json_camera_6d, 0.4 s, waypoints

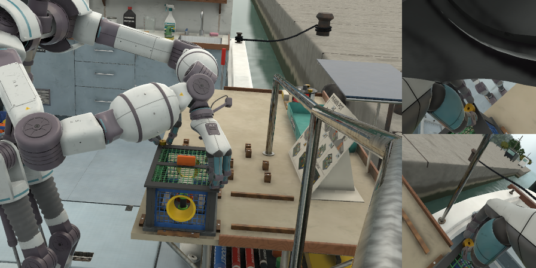R 40 126 1476, -5 94 35, 35 34 -87, 19, tips 20 38 153, 31 77 154, 6 77 154. L -124 15 1764, -6 95 32, 97 13 -20, 18, tips 23 -39 153, 30 -79 155, 5 -77 154. Base. Camera 1659, 6 -94 -33
{"right": {"position": [0.040, 0.126, 1.476], "rotation": [0.935, -0.082, 0.346, 0.353, 0.341, -0.872], "gripper": 0.019, "thumb": [0.020, 0.038, 0.153], "index": [0.031, 0.077, 0.154], "middle": [0.006, 0.077, 0.154]}, "left": {"position": [-0.124, 0.015, 1.764], "rotation": [0.232, -0.296, 0.927, 0.971, 0.127, -0.202], "gripper": 0.018, "thumb": [0.023, -0.039, 0.153], "index": [0.030, -0.079, 0.155], "middle": [0.005, -0.077, 0.154]}, "base": [0.000, 0.000, 0.000]}

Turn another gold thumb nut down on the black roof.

{"right": {"position": [0.040, 0.126, 1.476], "rotation": [0.964, -0.035, 0.265, 0.261, 0.337, -0.905], "gripper": 0.023, "thumb": [0.021, 0.036, 0.152], "index": [0.031, 0.080, 0.155], "middle": [0.006, 0.080, 0.154]}, "left": {"position": [-0.124, 0.015, 1.763], "rotation": [0.334, -0.291, 0.897, 0.941, 0.163, -0.297], "gripper": 0.023, "thumb": [0.022, -0.035, 0.153], "index": [0.030, -0.081, 0.154], "middle": [0.005, -0.080, 0.154]}, "base": [0.000, 0.000, -0.001]}
